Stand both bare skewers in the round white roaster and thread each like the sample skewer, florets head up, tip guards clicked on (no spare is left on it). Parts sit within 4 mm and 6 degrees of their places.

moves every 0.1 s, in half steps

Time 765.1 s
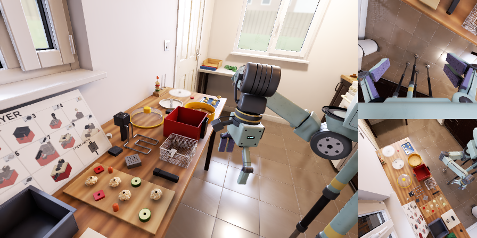C528 R541586344496600496494504600120e573550429

hold
B502499501
B507495505
B515489510
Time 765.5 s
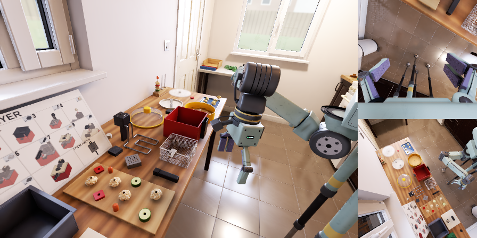C528 R541586345496600496493504600120e572550430

B523484514
B531479518
B537475522
B542471526
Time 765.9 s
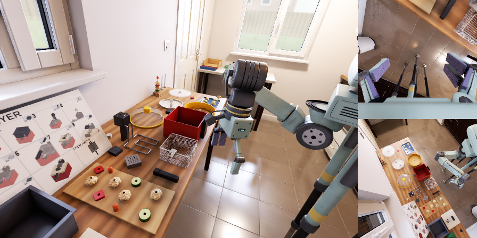C528 R537586354496600496487504599120e564550439

B547468529
B551466532
B554465533
B556463534
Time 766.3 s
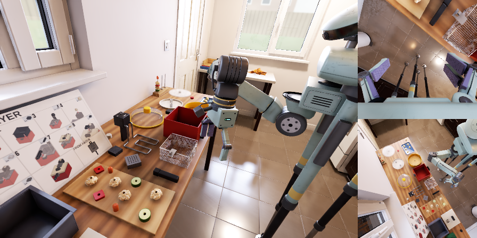C528 R531586366497600495477504597120e550550453

B557462535
B558461536
B557462535
B553465533
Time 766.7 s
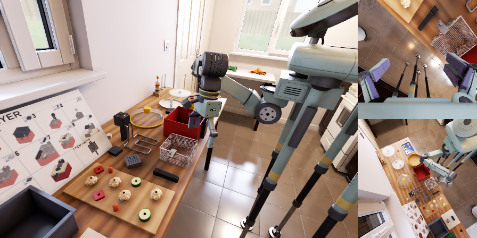C528 R522586380497600495467504594120e532550468

B550467531
B547469529
B542472526
B535476522
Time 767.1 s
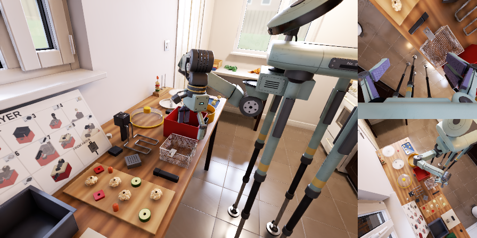C528 R514586389498600494459504591120e515550478

B528480518
B522485513
B516489509
B507495505
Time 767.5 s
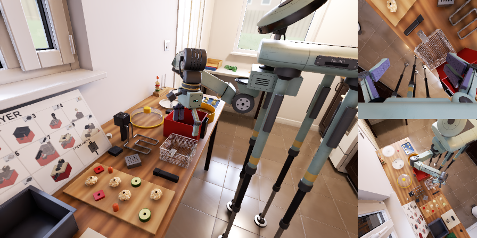C528 R510586393498600494456504590120e507550483

hold
hold
hold
hold
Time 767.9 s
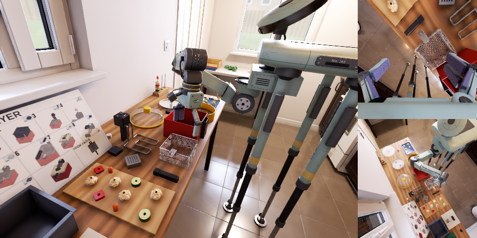C528 R511586393498600494456504590120e507550483

hold
R500500503500500500460
R500500513500502500460
R497498529500504503460
R494498555501508506460
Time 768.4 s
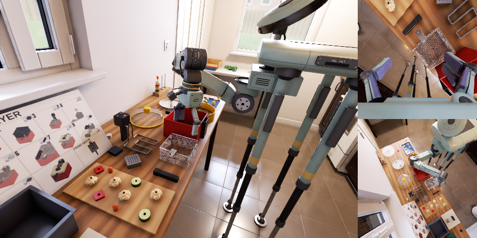C528 R510586396497600495457504590110e507550486

R494496577502512507460e526498573
R492496596504516508462e536496586
R492494605504518511500e544500592
R492496609504518511500e550508594
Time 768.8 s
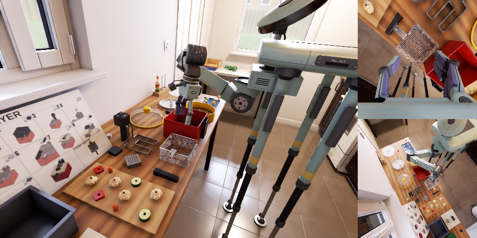C528 R508585416489599497467500594074e514550504

R490496608504518508500e552514588
R490496608504518508500e571498591
R492496609505516509500e588486589
R492494609504516511500e587500581
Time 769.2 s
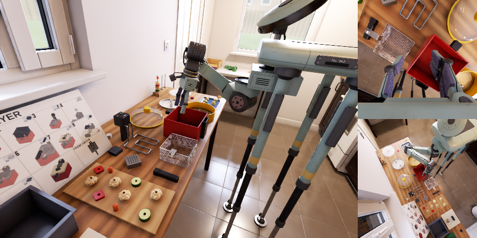C528 R506585439482598500480496598064e529551525

R490494611504518511500e592504574
R492496609505518509500e601496566
R492494609505518509500e600504561
R491494606502518510500e605500549
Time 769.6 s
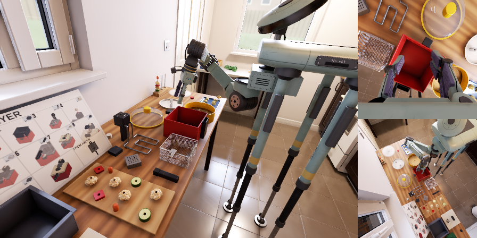C528 R504583463474597506494493600064e550552540

R490496608502518510500e602506542
R492494609505518509500e603502532
R491494606505516509500e598502522
R490494608504516511500e587514519
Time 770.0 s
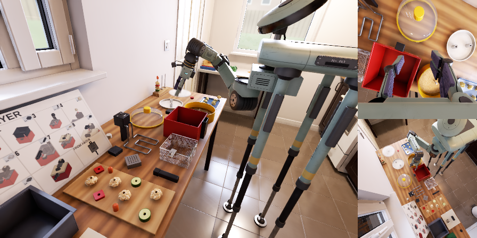C528 R502582484469595510506491599064e573553548

R492496609504518511500e573528518
R492496609504518511500e566532514
R491496606504518511500e569514504
R490494608504518511500e574498498
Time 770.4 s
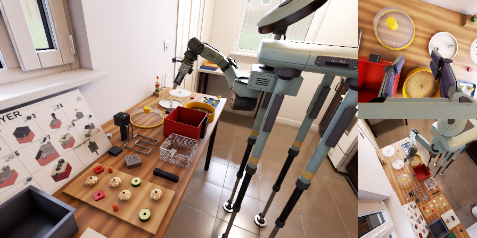C528 R499581511463591517521490597064e589558551

R492494609504518511500e561504498
R492494609504518511500e546518501
R490496608504518511500e533522501
R490496611504518511500e527522501
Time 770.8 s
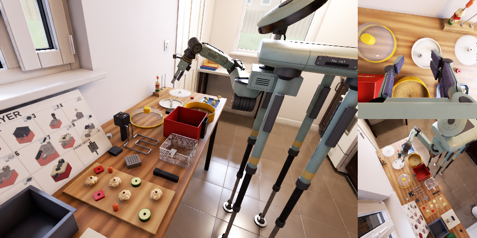C528 R497580535459588524535490593064e600561551

R490494608504518511500e522520502
R491494606504518511500e514516501
R490494608504518511500e512516502
R490496608504518511500e506516502
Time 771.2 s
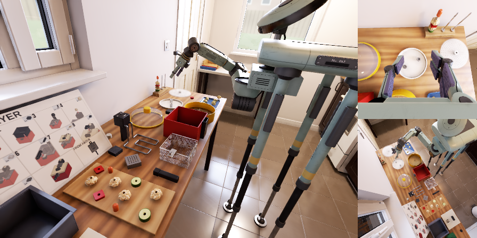C528 R495579559456584532547492588064e603565552

R490496605504516511500e500516503
R488494606504518511500e495512503
R488494606504518511500e489510504
R489494609504518511500e486510504
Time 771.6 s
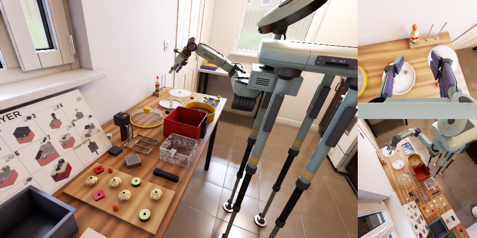C528 R493578582454580539559494581064e602568552

R488496606504518511500e482504503
R488494606504518511500e476504504
R488494604506516512500e469506506
R489496596504516511500e471506504
